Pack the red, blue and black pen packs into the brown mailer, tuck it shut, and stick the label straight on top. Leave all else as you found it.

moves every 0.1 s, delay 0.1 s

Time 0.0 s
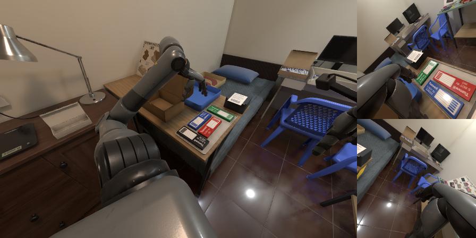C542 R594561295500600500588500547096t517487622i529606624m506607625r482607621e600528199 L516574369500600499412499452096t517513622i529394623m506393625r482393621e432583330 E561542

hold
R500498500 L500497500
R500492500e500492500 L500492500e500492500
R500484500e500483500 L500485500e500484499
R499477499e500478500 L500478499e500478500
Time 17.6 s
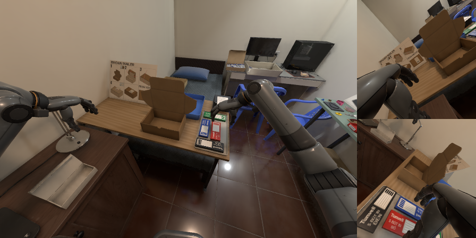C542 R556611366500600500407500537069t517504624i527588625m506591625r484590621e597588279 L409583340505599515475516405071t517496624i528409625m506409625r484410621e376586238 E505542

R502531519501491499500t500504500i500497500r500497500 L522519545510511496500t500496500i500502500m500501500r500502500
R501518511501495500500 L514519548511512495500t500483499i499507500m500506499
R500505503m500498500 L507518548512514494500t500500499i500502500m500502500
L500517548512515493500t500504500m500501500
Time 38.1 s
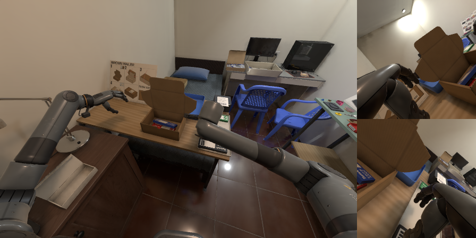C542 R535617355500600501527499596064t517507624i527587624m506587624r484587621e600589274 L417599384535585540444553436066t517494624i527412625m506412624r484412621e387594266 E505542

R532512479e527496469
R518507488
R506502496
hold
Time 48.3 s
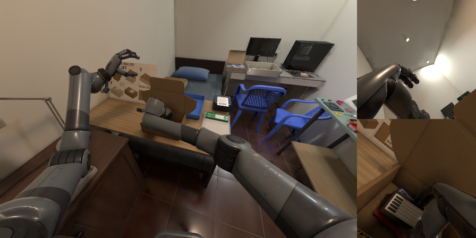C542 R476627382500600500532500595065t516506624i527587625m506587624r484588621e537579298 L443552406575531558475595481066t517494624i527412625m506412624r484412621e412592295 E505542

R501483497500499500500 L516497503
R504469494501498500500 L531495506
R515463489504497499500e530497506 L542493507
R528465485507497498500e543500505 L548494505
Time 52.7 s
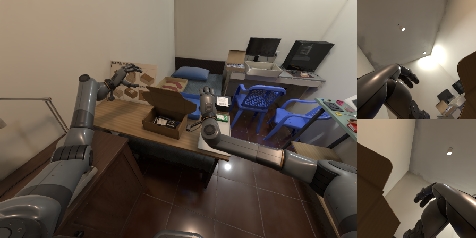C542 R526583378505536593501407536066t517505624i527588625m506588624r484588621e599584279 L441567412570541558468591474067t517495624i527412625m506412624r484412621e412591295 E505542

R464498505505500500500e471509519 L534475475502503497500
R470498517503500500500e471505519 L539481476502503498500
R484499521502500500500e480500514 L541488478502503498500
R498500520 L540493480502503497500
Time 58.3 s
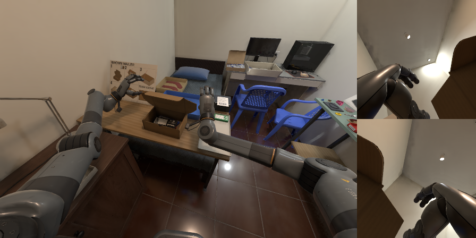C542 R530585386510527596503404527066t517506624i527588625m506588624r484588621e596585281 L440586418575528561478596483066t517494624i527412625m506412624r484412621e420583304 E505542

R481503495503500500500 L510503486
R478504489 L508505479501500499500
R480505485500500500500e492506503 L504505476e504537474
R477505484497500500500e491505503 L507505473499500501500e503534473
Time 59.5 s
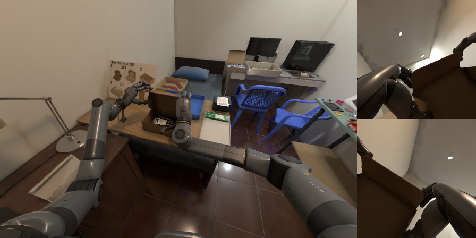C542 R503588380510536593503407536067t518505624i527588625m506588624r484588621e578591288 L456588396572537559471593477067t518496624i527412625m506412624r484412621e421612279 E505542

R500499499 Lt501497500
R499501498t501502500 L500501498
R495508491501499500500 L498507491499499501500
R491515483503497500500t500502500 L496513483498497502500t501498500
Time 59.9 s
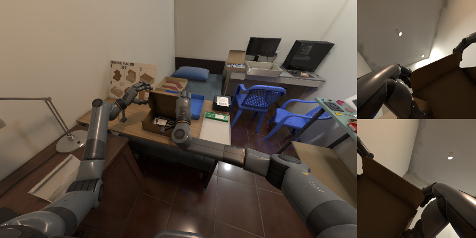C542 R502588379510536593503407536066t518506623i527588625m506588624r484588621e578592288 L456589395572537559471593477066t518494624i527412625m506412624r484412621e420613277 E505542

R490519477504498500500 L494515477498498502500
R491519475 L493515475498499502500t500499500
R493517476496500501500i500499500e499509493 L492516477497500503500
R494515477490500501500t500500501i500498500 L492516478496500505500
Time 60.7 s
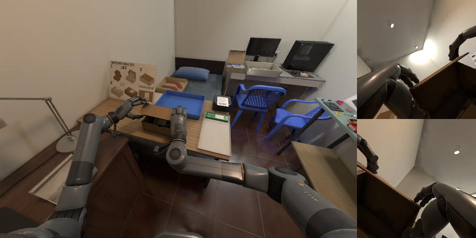C542 R496603360506553584504415553066t517506624i527588625m506589624r484588621e578601281 L449603376563556554457583464066t518493624i527412625m506410624r484412621e410618257 E505542

R496516483482501501500 L495517485489500513500t499501500m500503500
R499515484483500501500i500501500e498506495 L496512487489500512500t499497500i500503500m500501500r500503500
R514502485485496500500 L497491495491497509500i500502500m500501500r500505500
R530489489488492499500m500498500 L497468504493494507500t500493500i500503500m500502500
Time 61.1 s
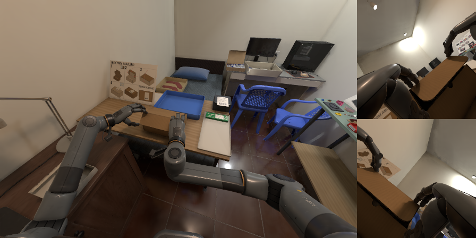C542 R495609352505574567504433574067t517505623i527587625m506590625r484588621e581604277 L446609369551574544444567451064t517493624i527414625m506411624r484414621e402614253 E505542

R538488503489491499500 L499452507493493506500t500493500i500504500m500503500
R537495520489490498500e539476492 L502447508493493506500t500499500i500502500m500502500
R530504536490490498500m500501500e529474499 L515454507494493505500t500498500i500502500
R523511547490491499500m500501500e517477505 L530466504494493505500t500503500i500499500m500504500
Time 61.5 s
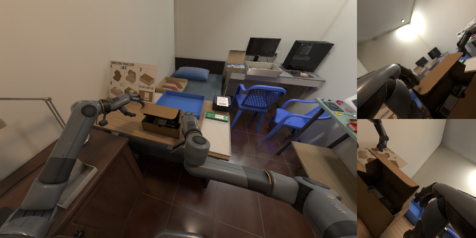C542 R510606355498584554491446584066t517505623i527588625m506587625r484588621e596595274 L446590372539583540444556439056t517487624i527417625m506413624r484417621e395605264 E505542

R521515551490491499500e508478510 L544482499494493505500t500502500i500499500
R521515551490490499500e504477514 L553495495494493505500i500499500e516499524
R520515550490490499500e499477518 L556501493494493505500e522502526
R517515549490491499500e492477522 L555502494494493505500i500501500e525500528
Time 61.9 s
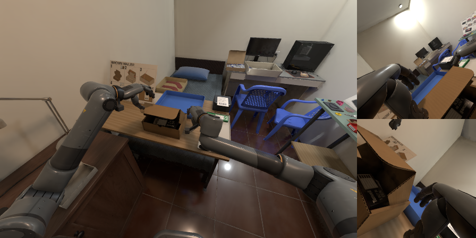C542 R519613376493592539477460589066t517505623i527588625m506588624r484588621e598585280 L465584371528589535447545428056t517489624i527417625m506417624r484417621e401603276 E505542

R501516543490491499500e481479527 L550503495494493505500
R487515534492491499500 L542503495494493505500
R487509518495494499500 L524501497496496503500
R494502505 L508499498
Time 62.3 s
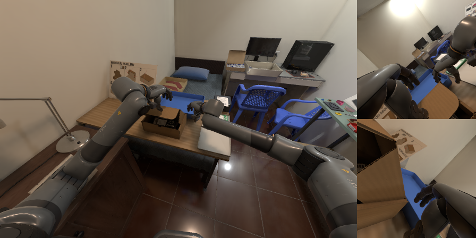C542 R519620392490596525465473590066t517505623i527588625m506588624r484588621e590577289 L485585368517594530452534419056t517489624i527417625m506417624r484417621e411601286 E505542

hold
hold
R493507497 L501511501
R487512493 L502522502
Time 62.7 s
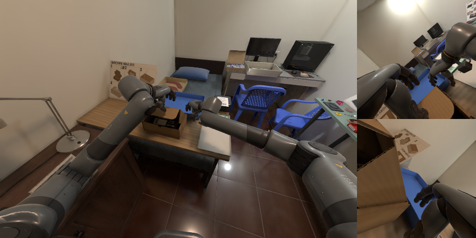C542 R518620393490596525464474590066t517505623i527588625m506588624r484588621e589578290 L486585368517594529452534419056t517489624i527417625m506417624r484417621e411602286 E505542

R485512490 L501526502500499500500
R487509489 L501524502
R493506492 L502524505
L503524509
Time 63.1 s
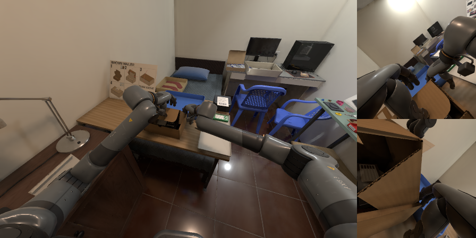C542 R513624389490596524464474590066t517505623i527588625m506588624r484588621e588582289 L487595369517594529453534419056t517489624i527417625m506417624r484417621e411605282 E505542

R499500500500499500500 L503524511
L503523509
R499500500i500498500 L501523503t500498500
L499524498500500500500t500499500i500497500m500497500r500498500
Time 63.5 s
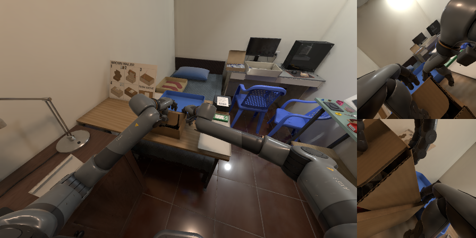C542 R512625388490596525464474590067t517505623i527589624m506588624r484588621e587582289 L488606372517594529452534419058t517492624i527417625m506417624r484417621e412608279 E505542

L498520495497500502500t500499500
Ri500498501 L497515494492500504500t500499500r500498500
L498512496488500507500
L499512498485500509500
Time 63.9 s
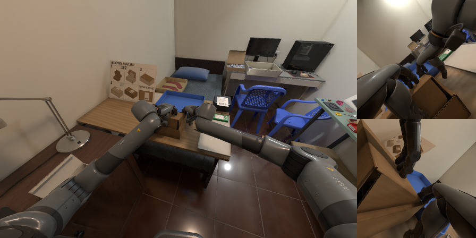C542 R512625389490596525464474590067t517505623i527589625m506588624r484588621e588582289 L487613370513597522451526417064t517494623i527413625m506413624r484415621e412608280 E505542

L500512500484500509500t500497500
Ri500497500 L500511502485500508500i500501500
L500507501490500506500m500502501
hold
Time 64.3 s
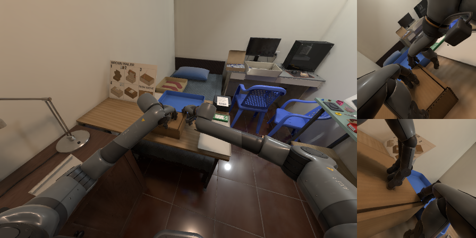C542 R512625388490596525464473589066t517505623i527588625m506588624r484588621e587582289 L486617369501600502450502414061t517492623i527415625m506414624r484415621e416603288 E505542

hold
Lt500501500
hold
R505493501501503500500 L496500502499504500500t500499500i500501500m500501500r500502500
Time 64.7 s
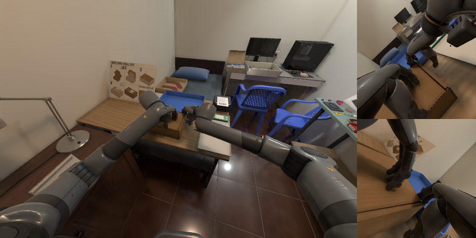C542 R512625389490596525464474589066t517505623i527587625m506588624r484588621e587582289 L486617369500600501450501414060t517491623i527415625m506414624r484415621e416602288 E505542

R515480504504508500500 L490493505500511499500t500492500i500504500m500502500
R524469506506511500500t500507500i500501500m500494500r500495500 L483487508501516498500t500485499i499508500m500504500
R529462506507512500500t500512500i500502500m500489500r501490500e515491494 L476485511502518497500t501483498i499510499m500505499
R534467509507512500500t500513500m500488500r501489500e515491494 L471490513502518498500t500506500i500498500m500501500
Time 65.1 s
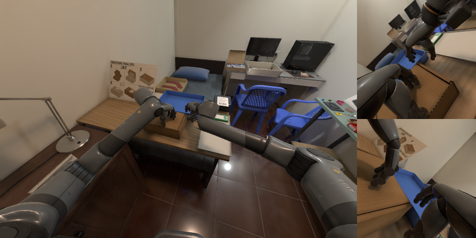C542 R520615390493595532475468591061t517509623i527587625m506585625r484586621e592580287 L481614372502600501435502424046t517481623i527421625m506417624r484416621e411599288 E505542

R540480515507511500500t500511500m500488500r501488500 L469497514501517498500
R546493520506512500500t500501500i500497500m500501500r500498500 L469501515501517498500
R548499523506512500500i500499500m500499500r500498499 L468503515502518498500
R547500522507512500500t500502500i499494500m500497500r500497499 L468503515502518498500t500501500
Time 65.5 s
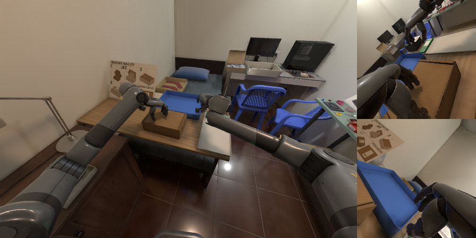C542 R538607397500591542492458591046t516519623i527586625m506576625r485575621e596580284 L468612378505600502417505444055t517489623i527417625m506417624r484416621e407593290 E505542

R546500522507512501500t500503500i499490500e501504496 L468503514501517498500
R546500522507512501500t500504500i499489500e499503499 L471503513501517498500
R547500522507512500500t500499500e497505500 L475503512502518499500
R544501521507512500500t501505499i500500499m500498499e494506502 L484502508501514499500
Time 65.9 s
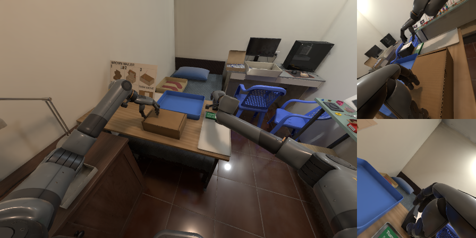C542 R559607407507586550508450586036t517521623i526576625m506571625r485572621e596582283 L454614384509600502406509468056t517489623i527417625m506417624r484416621e408587295 E505542

R540500520507512500500t500501500i500497500m500499500 L493500503
R528500513506509500500t500502500i500497500
R512500505t500505499i499493499m500499500
Rt500499500i500499500m500501500
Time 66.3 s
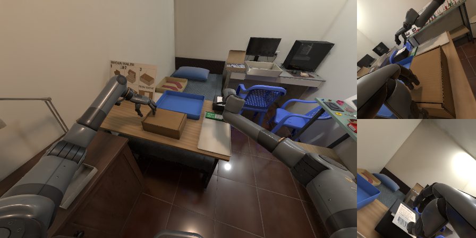C542 R574607415515582555521443579032t517523623i526573625m506570625r485572621e593584284 L451614386510599502403510477056t517489623i527417625m506417624r484416621e409585297 E505542

R500499500t500498500i500499500
R500500500500501500500t500497501
hold
hold
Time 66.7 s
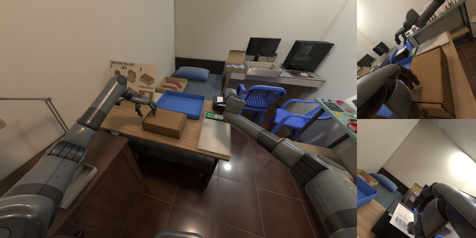C542 R574607415515582556521442579032t517522623i526571625m506571624r485572621e593584284 L451614386510600502403510476056t517489623i527417625m506417624r484416621e409585297 E505542

R500512501
R501525504
R502529508
R503525511
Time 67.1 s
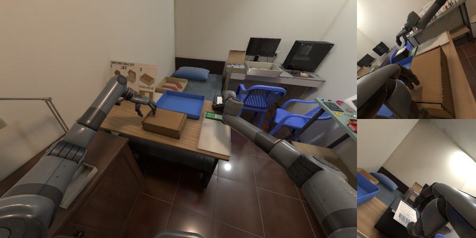C542 R574612416515582556521442579032t517522624i526571625m506571625r485572621e591586284 L451614386510600502403510476056t517489623i527417625m506417624r484416621e409585297 E505542

R503515513
R503505514t500504500i500497500m500497500r500498500
R502499508t500506500i500495500m500495500r500496500
R500497500m500495500
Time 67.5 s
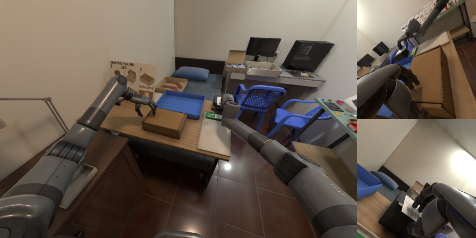C542 R576619422515582555521442579029t517524624i526569625m506570625r485570621e583587288 L451614386510600502403510476056t517489623i527417625m506417624r484416621e409585297 E505542

R500497497t500505500i500495500m500495500r500496500
R501497497t500504500i500495500m500495500r500496500
R500498497t500504500i500495500m500495500r500496500
R499498498t500504500i500495500m500495500r500496500
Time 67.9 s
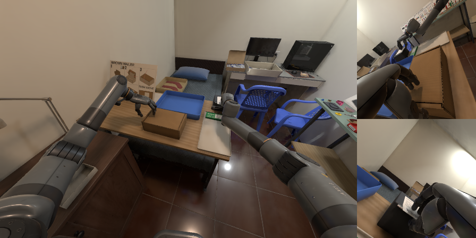C542 R576618421515582556521442579016t517530624i525563625m506563625r486565621e585588288 L451614386510600502403510476056t517489623i527417625m506417624r484416621e409585297 E505542

R499498498t500505500i500495500m500495500r500496500
R499498498t500505500i500495500m500495500r500496500
R500499498t500505500i499495500m500495500r500496500
R500499498t500505500i500498500m500499500r500496500e504497500
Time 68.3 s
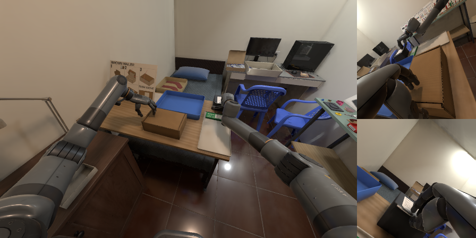C542 R575617420515582556521442579006t517535624i524557625m506558625r486560621e586588287 L451614386510600502403510476056t517489623i527417625m506417624r484416621e409585297 E505542

Rt500506499i500500499r500496500
Rt500502499i500496499m500497499r501495500
Rt501512495i499489496m500494497r501492500
R500500500t503523490i499483494m500490496
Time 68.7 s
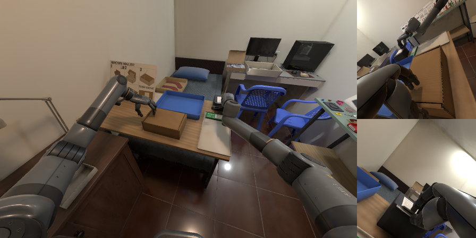C542 R575617420515582556521442579002t517539624i524558625m506558625r487556621e586587287 L451614386510600502403510476056t517489623i527417625m506417624r484416621e409585297 E505542

Rt504531485i498479491m500488495r500495498
Rt504529485m500490495r501493497
R500501499m500490495
R501492503
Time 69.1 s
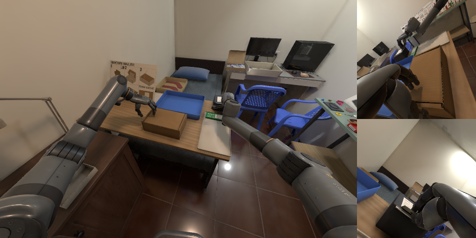C542 R576616420515581556521442579000t516542622i524555625m506555625r487554621e586587287 L451614386510600502403510476056t517489623i527417625m506417624r484416621e409585297 E505542

R502482507t505527486
R503473511
R504468513
R504463513
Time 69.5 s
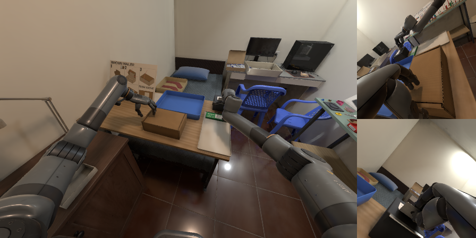C542 R577608424515582556521442579000t516544621i524554625m506555625r487547619e585581291 L451614386510600502403510476056t517489623i527417625m506417624r484416621e409585297 E505542

R501460510
R493459500e506482504
R482463488500501500500e513487498
R470478476
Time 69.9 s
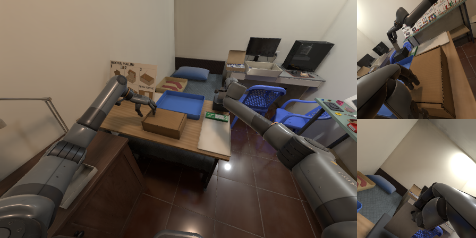C542 R575591426515582556522442579000t516544621i524554625m506556625r487547619e587574292 L451615386510600502403510476056t517489623i527417625m506417624r484416621e409586296 E505542

R461493468500501500500t505524487i498480490m500489494
R456501465
R456502466500501500500
R455501467e497509498
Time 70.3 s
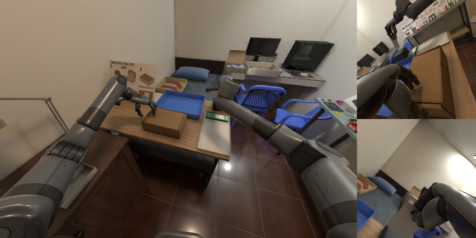C542 R560588414516582556523442578000t516544621i524554625m506556625r487547619e590578289 L451614386510600502403510476056t517489623i527417625m506417624r484416621e409585297 E505542

R454501468499501500500e493507501
R452502471499502500500e486508505
R449503475e479509508
R447502480500501500500e473506511
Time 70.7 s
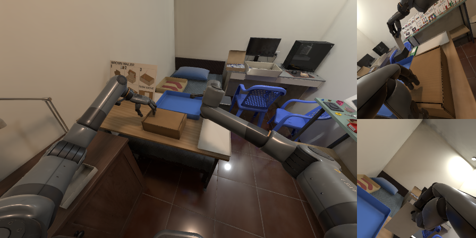C542 R538588399517582555524443578000t516544621i524554625m506556625r487547619e585582290 L451614386510600502403510476056t517489623i527417625m506417624r484416621e409585297 E505542

R446502484e468504513
R446501486500501500500t505523488e464503513
R446502488e461500513
R445501489500501500500e459498511
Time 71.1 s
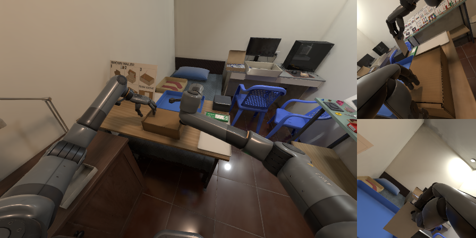C542 R514589392518582555525442578000t516544621i524554625m506556625r487547619e570584296 L451614386510600502403510476056t517489623i527417625m506417624r484416621e409585297 E505542

R446501489e458497509 L500501500
R454502490e464497506 L500505500
R462501492e469496504 L500510499
R468501494 L500512499
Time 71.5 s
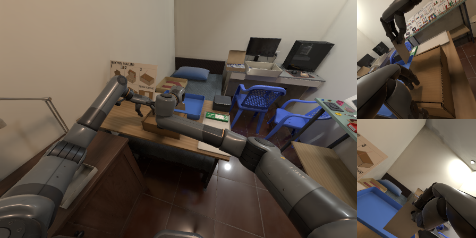C542 R493590388518582555526442578000t516544621i524554625m506556625r487547619e554582299 L451616386510599502403510476056t517489623i527417625m506417624r484416621e409586296 E505542

R471501494 L500511500
R482501496 L499507500
L499507500m500499501
R500501502
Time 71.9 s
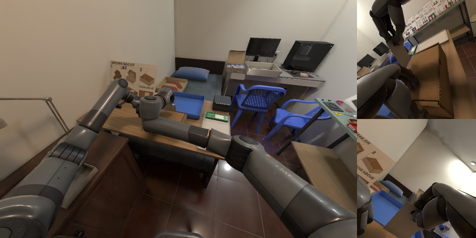C542 R483590386518582555526442578000t516544621i524554625m506556625r487547619e547581299 L451618386511599503403511476056t517489623i527417625m506417624r484416621e409587297 E505542

hold
Lm500499502
hold
R500501502t506523489i498480490m500488494
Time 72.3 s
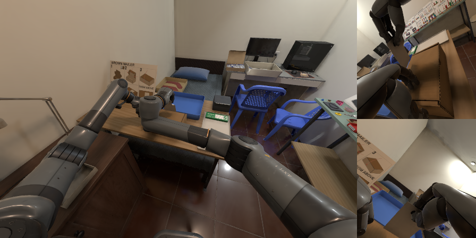C542 R483590386518582555526442578000t516544621i524554625m506556625r487547619e547581299 L451618386511599503403511477056t517489623i527417625m506417624r484416621e409587296 E505542

R500501503
hold
Lm500498502
hold
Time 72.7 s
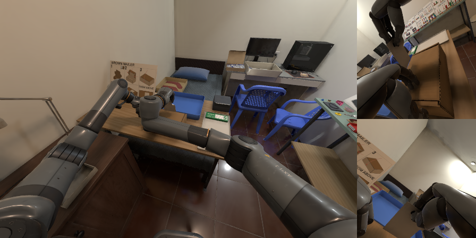C542 R483590387518582555526442578000t517544622i524554625m506555625r487547619e546581299 L451618386511599503403512477056t517489623i527417625m506418624r484416621e409587296 E505542

hold
R499509500507502497500 Lm500497502
R498517498515504495500
R497521495516504495500
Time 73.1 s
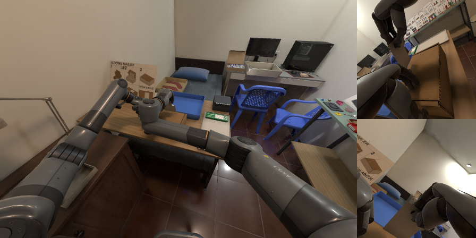C542 R482593386523574563526433570000t517544622i524554625m506555625r487547619e545583298 L451618386511599503403512476056t517489623i527417625m506418624r484416621e409587296 E505542

R496521493513503496500 Lm500497502
R495520488507501498500
R495519484 Lm500497502
R494520484498500500500e500508495
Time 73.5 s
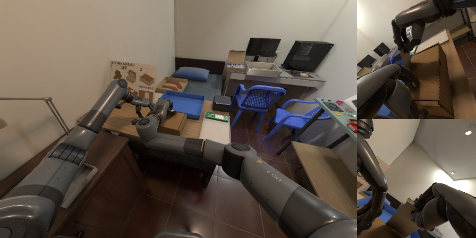C542 R481601381527565571525424560000t517544622i524554625m506555625r487547619e544588296 L451618386511599503403512477056t517489623i527417625m506417625r484416621e409587296 E505542

R495522486495500501500e499507496
R497524492492500503500 Lm500496502
R498523497491500504500
R499515499494500502500
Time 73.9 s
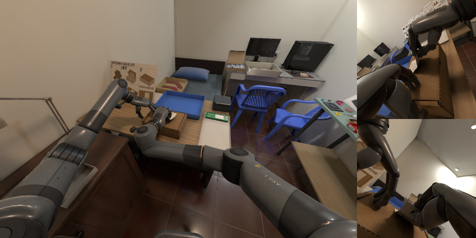C542 R479610377525571565527430566000t517544622i524554625m506555625r487547619e544591294 L451618386511599504404512476056t517489623i527417625m506417625r484416621e409587296 E505542

hold
R500502502
Rt505522489i498479489m500488493
R500501502498500501500t504517492i499484492m500491495
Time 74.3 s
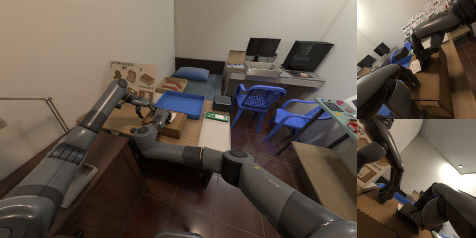C542 R479613376524574563527433569000t517544622i524554625m506555625r487547619e543592293 L451618386511599504404512476056t517489623i527417625m506417625r484416621e409587296 E505542

R501500504493500503500t501506498i500495498m500497499
R502500506487500505500t500499500i500501500m500501500r500501500
R502500507484500506500t500499500i500501500m500501500r500502500 Lm500496501
R502500507484500506500t500498500i500502500m500502500r500503500
